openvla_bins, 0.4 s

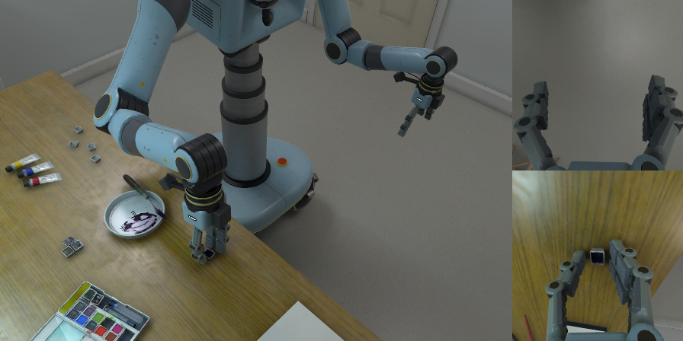R -92 158 885, -1 77 63, 57 -51 64, 31. L 472 -135 1376, -6 66 75, 71 -50 50, 104. Camera 1505, 0 -70 -71

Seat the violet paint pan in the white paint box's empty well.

128 128 128 128 128 128 31 128 128 128 128 128 128 255
